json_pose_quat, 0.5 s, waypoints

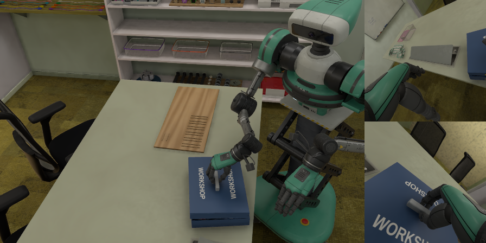R 589 -16 105, 12 -9 -99, 79 -59 15, 10, tips 15 36 124, 24 61 126, 7 61 126, -10 43 56, -22 42 51. L 548 295 245, 1 0 -100, -100 0 -1, 96, tips 15 12 123, 21 -106 124, 4 -106 125, -13 -107 122, -28 -104 102. Base. Camera 1240 693 1196, -45 -64 -63, -79 61 -6
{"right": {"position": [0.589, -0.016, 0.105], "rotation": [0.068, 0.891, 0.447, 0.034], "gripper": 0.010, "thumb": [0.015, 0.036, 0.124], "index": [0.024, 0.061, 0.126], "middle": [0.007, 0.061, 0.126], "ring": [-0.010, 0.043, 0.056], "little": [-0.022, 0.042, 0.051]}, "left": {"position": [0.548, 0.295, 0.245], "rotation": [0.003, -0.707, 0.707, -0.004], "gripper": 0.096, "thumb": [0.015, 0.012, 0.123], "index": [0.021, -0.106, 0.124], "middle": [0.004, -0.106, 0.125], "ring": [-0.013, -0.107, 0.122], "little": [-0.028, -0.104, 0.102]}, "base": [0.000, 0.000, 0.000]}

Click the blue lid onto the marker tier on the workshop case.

{"right": {"position": [0.588, -0.016, 0.102], "rotation": [0.069, 0.891, 0.447, 0.035], "gripper": 0.000, "thumb": [0.017, 0.054, 0.117], "index": [0.023, 0.052, 0.123], "middle": [0.006, 0.051, 0.121], "ring": [-0.011, 0.043, 0.056], "little": [-0.021, 0.041, 0.051]}, "left": {"position": [0.547, 0.295, 0.246]}}
